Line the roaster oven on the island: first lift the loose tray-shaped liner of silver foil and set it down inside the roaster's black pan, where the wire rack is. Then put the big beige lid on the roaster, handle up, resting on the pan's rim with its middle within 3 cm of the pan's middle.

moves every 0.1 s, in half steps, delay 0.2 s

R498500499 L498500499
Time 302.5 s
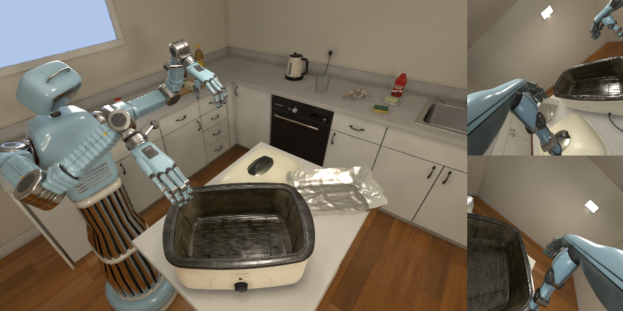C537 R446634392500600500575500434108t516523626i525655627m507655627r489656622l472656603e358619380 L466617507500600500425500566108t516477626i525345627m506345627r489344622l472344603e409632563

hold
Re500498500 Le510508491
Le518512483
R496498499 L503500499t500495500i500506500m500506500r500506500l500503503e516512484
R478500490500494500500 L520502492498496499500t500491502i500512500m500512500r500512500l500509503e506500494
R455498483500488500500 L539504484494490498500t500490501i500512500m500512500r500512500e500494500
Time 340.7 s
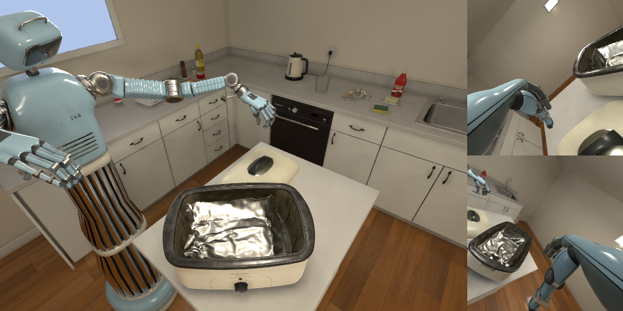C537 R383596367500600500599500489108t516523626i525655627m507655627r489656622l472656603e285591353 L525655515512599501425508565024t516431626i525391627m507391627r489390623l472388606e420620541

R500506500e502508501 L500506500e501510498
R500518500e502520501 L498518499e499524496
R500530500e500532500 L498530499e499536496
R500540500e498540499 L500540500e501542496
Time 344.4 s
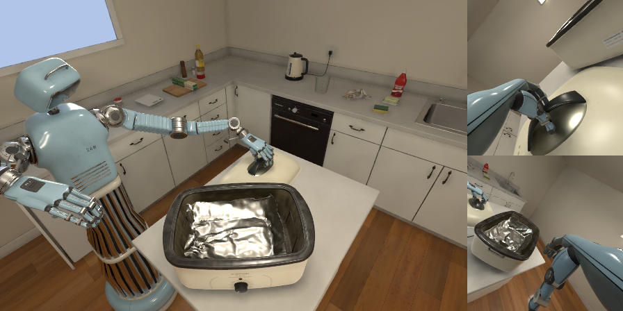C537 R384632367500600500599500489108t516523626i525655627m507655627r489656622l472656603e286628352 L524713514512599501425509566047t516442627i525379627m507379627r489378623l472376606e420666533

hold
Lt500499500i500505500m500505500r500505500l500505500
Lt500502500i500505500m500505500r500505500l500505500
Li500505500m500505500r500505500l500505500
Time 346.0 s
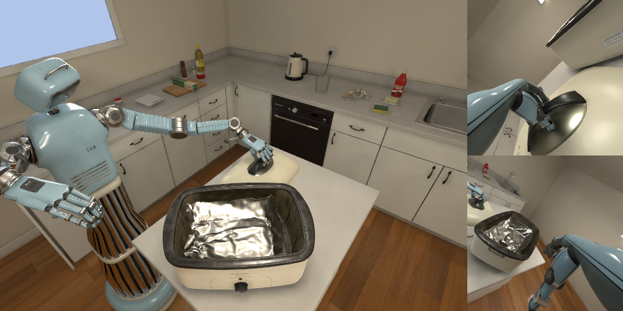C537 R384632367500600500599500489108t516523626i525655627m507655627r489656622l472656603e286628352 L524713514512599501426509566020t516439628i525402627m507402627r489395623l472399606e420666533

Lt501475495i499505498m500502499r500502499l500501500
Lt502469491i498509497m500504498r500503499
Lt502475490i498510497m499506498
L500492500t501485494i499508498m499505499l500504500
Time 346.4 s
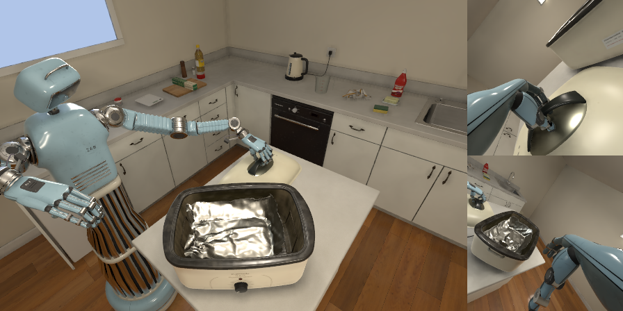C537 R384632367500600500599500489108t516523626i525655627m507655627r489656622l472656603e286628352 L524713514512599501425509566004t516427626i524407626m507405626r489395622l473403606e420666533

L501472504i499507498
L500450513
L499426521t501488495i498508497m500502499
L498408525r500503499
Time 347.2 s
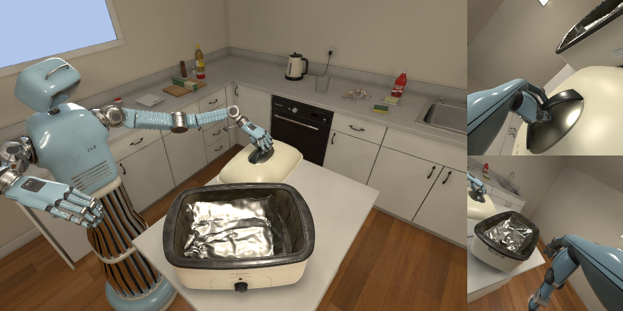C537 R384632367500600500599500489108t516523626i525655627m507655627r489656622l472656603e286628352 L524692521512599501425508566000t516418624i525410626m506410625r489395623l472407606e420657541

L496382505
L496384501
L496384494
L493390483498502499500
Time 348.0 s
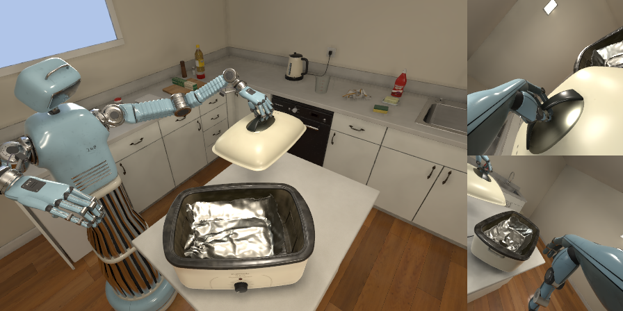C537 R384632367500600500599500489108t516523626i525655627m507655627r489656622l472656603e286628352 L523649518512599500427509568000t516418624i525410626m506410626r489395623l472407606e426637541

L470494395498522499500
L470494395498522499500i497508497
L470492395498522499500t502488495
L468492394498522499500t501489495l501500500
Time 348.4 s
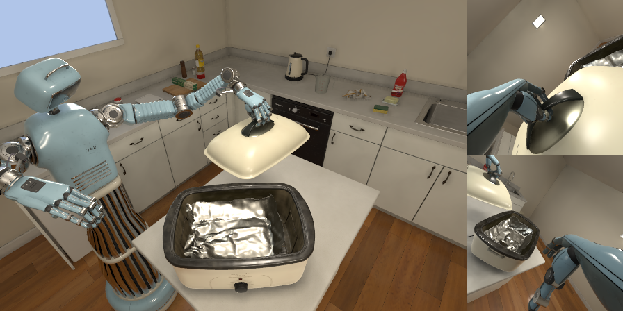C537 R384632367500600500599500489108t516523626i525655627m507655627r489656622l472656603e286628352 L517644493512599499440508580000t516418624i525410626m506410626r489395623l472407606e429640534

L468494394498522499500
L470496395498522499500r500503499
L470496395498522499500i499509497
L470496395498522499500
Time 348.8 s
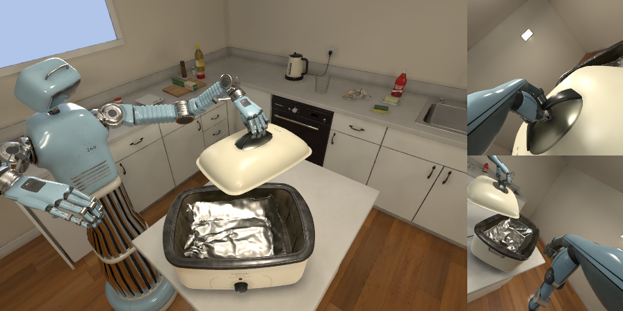C537 R384632367500600500599500489108t516523626i525655627m507655627r489656622l472656603e286628352 L510644470512599497454508589000t516418624i523410626m506410626r489396623l473407606e433642524

L470496395498524499500r500503499
L470496395498524499500
L470498395498522499500
L469498397500522500500
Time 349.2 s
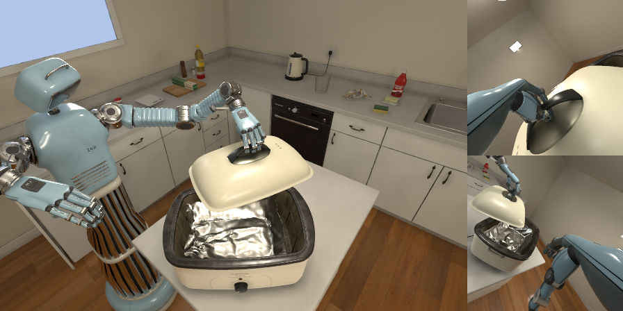C537 R384632367500600500599500489108t516523626i525655627m507655627r489656622l472656603e286628352 L504645446511599495471508595000t516418624i525410626m506410626r489396623l473407606e436641510

L469496397500524500500t502489495
L470496399498524499500
L472498408498522499500
L476500422499520497500
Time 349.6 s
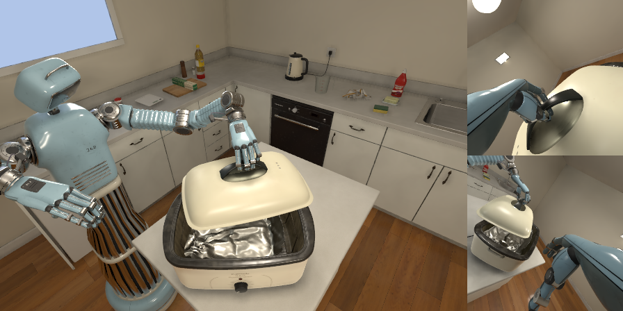C537 R384632367500600500599500489108t516523626i525655627m507655627r489656622l472656603e286628352 L498646423509599493488508599000t516418624i525410626m506410626r489396623l473407606e436637493

L482510441499514497500
L488522460498506499500
L494526481
L497524497
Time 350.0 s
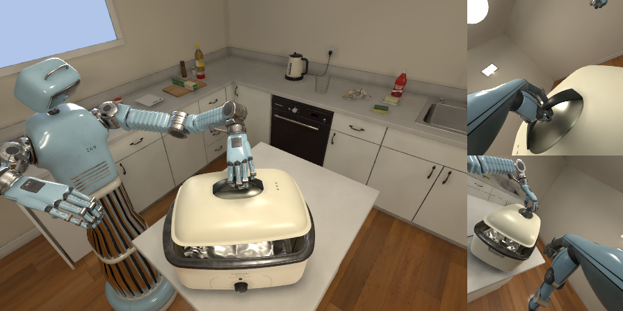C537 R384632367500600500599500489108t516523626i525655627m507655627r489656622l472656603e286628352 L494649407509599492502508600000t516418624i525410626m506410626r489396623l473407606e435633482

L497512501
hold
hold
hold
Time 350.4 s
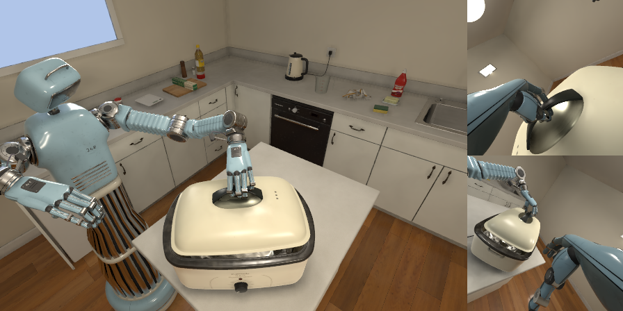C537 R384632367500600500599500489108t516523626i525655627m507655627r489656622l472656603e286628352 L494654405509599491501509600000t516418624i525410626m506410626r489396623l473407606e435637482

L497492501
L499500504500502500500
L497510503500504500500
L497518503500506500500
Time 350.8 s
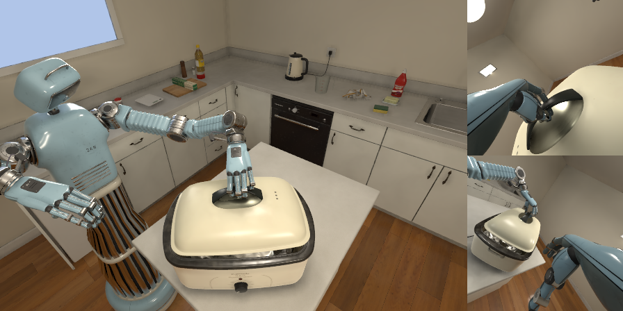C537 R384632367500600500599500489108t516523626i525655627m507655627r489656622l472656603e286628352 L494654405509599491502509600000t516418624i525410626m506410626r489396623l473407606e435636482

L499522502
L499520502498504499500i497509497
L497512503
L497504503500500500500i497509496l500499501
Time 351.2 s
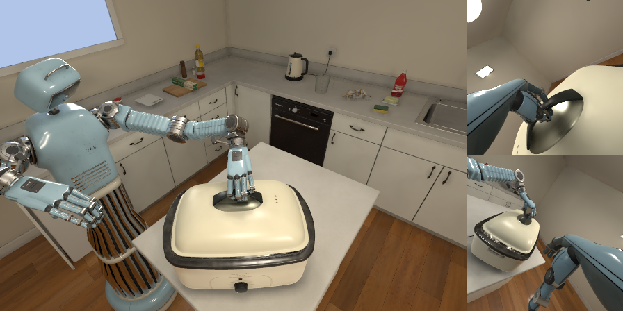C537 R384632367500600500599500489108t516523626i525655627m507655627r489656622l472656603e286628352 L494659405508599491505508600000t516418624i525410626m506410626r489396623l473407606e434637482

hold
hold
hold
hold
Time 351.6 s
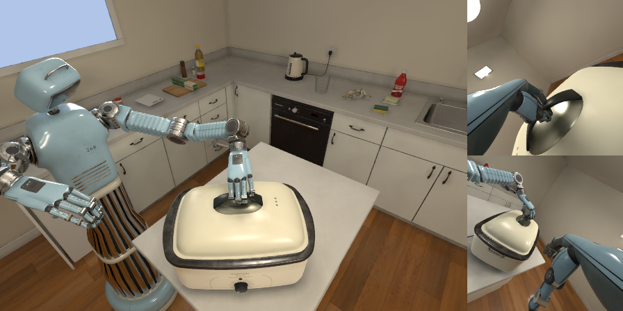C537 R384632367500600500599500489108t516523626i525655627m507655627r489656622l472656603e286628352 L494662406508599491506509599000t516418624i523410626m506410626r489396623l473407606e434639482

hold
L497492503
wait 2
Ll500499500
hold
L497498501t501491496i500507497
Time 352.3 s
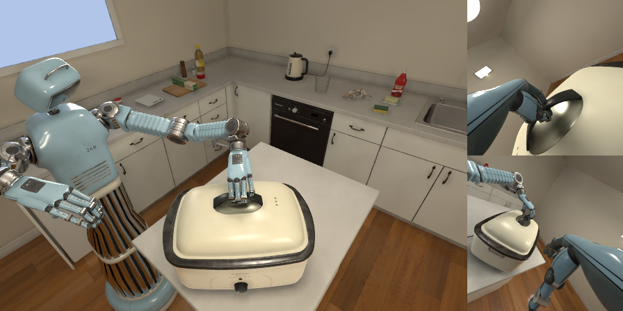C537 R384632367500600500599500489108t516523626i525655627m507655627r489656622l472656603e286628352 L494662406508599491506508599000t516418624i523410626m506410626r489396623l473407606e434639482

Lt501497499i500503499m500501500r500501500l500500501
Lt500500501i500499500m500499500r500499500l500499500
Lt500503500i499497500m500497500r500496500l499497500
Lt500504500i500495500m500494500r500495500l499496500
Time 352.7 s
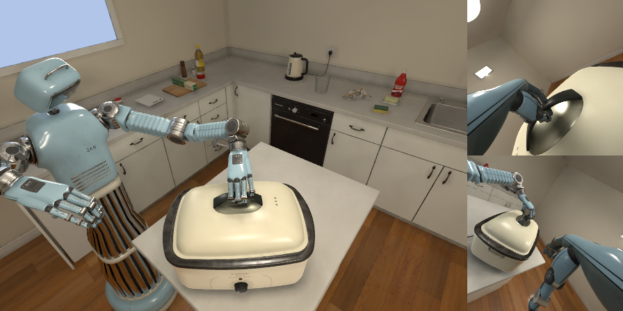C537 R384632367500600500599500489108t516523626i525655627m507655627r489656622l472656603e286628352 L494662406508599491506509599000t516420625i523409626m506410626r489396623l472407606e434639482

Lt500515502i501478501m500478501r500488500l499477501
Lt501526504i501466501m500472502r500481500l499471501
Lt500524502i500470500r500485500l501473499
Lt500512501i500485499m500484499r500490499l502485498
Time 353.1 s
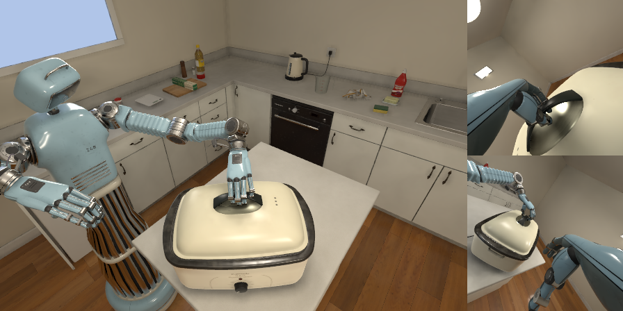C537 R383632367500600500599500489108t516523626i525655627m507655627r489656622l472656603e286628352 L493662406508599491506509599030t516434627i524386628m506389628r489382624l471385608e434639482

Lt499508500i501497500m501491499l502493499
Lt500505498i501501500
Lt501500498
hold
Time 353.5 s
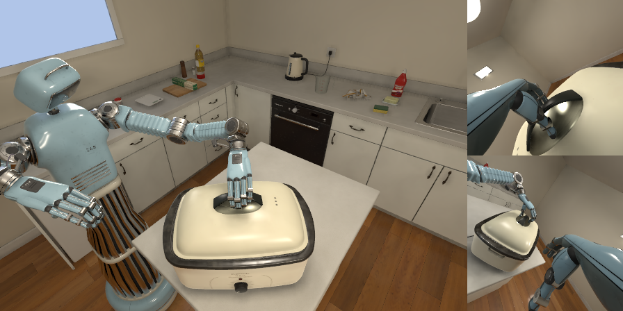C537 R383632367500600500599500489108t516523626i525655627m507655627r489656622l472656603e286628352 L493662406508599491506509599062t515451629i525372627m507373627r489372623l473370606e434639482

hold
L500496500
L498482499
L498466499
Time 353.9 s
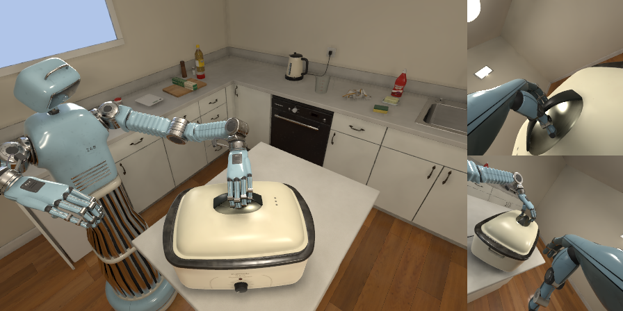C537 R384632367500600500599500489108t516523626i525655627m507655627r489656622l472656603e286628352 L493662406508599491506509599059t516449628i525373627m507373627r489372623l473369606e434639482

L499446502
L499430508
L500418525
L499416546
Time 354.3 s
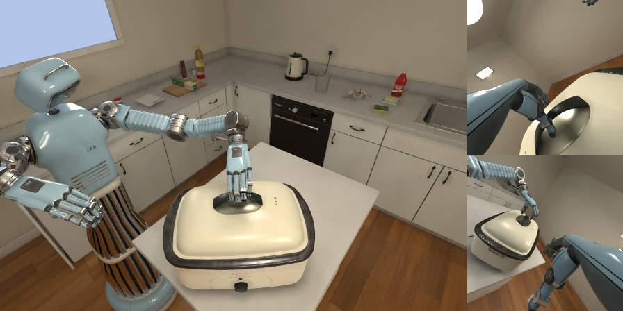C537 R384632367500600500599500489108t516523626i525655627m507655627r489656622l472656603e286628352 L493651406508599491506509599059t516449628i525373627m507373627r489372623l473369607e435632481

L502432570
L502452589
L504468596
L503474592
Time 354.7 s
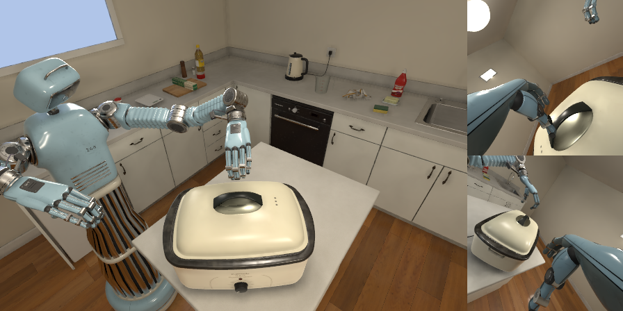C537 R383632367500600500599500489108t516523626i525655627m507655627r489656622l472656603e286628352 L494636421509599491506509599059t516449628i525373627m507373627r489372623l473369607e437627489

L500480580
L500482570
L502488558
L502490545
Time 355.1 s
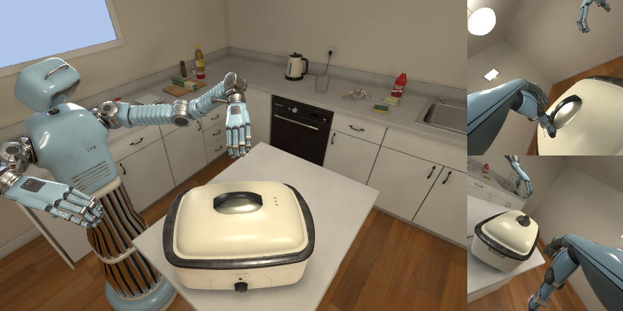C537 R384632367500600500599500489108t516523626i525655627m507655627r489656622l472656603e286628352 L494631439509599490506509599059t516449628i525373627m507373627r489372623l473369607e438627500

L500494525
hold
hold
hold
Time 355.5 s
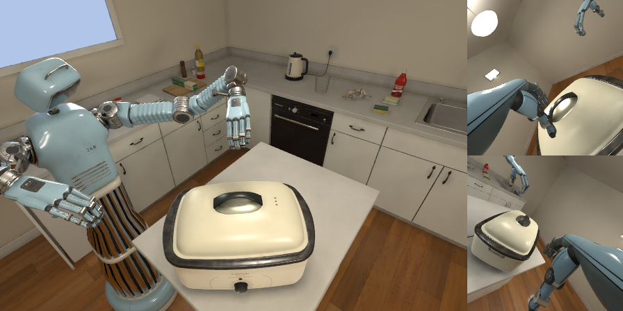C537 R384632367500600500599500489108t516523626i525655627m507655627r489656622l472656603e286628352 L494629445508599490506509599059t516449628i525373627m507373627r489372623l473369607e438626503

hold
hold
L500500500
L500502500
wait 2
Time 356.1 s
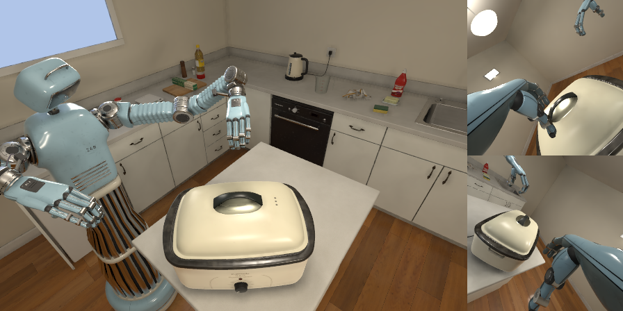C537 R383632367500600500599500489108t516523626i525655627m507655627r489656622l472656603e286628352 L494629445508599491506509599059t516449628i525373627m507373627r489372623l473369607e438626503

hold
hold
hold
hold
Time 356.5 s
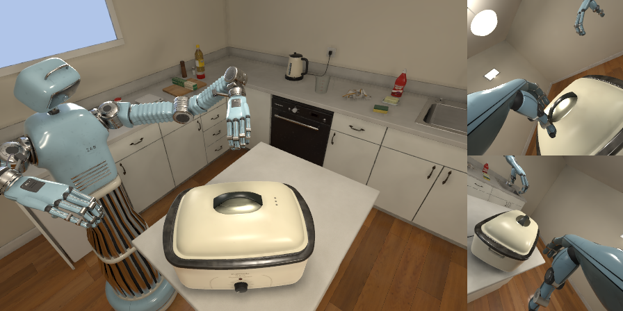C537 R384632367500600500599500489108t516523626i525655627m507655627r489656622l472656603e286628352 L494630445508599491506509599059t516449628i525373627m507373627r489372623l473369607e438626503

hold
hold
hold
hold
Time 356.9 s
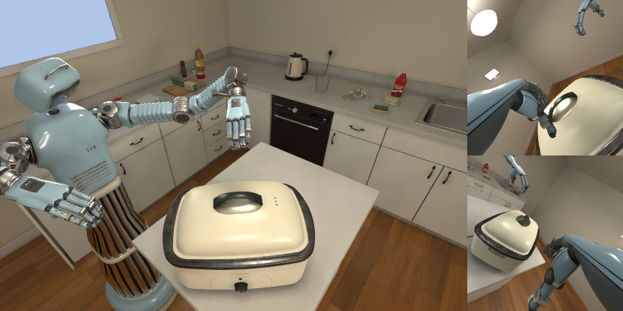C537 R384632367500600500599500489108t516523626i525655627m507655627r489656622l472656603e286628352 L495630445508599491506509599059t516449628i525373627m507373627r489372623l473369607e438626503

done
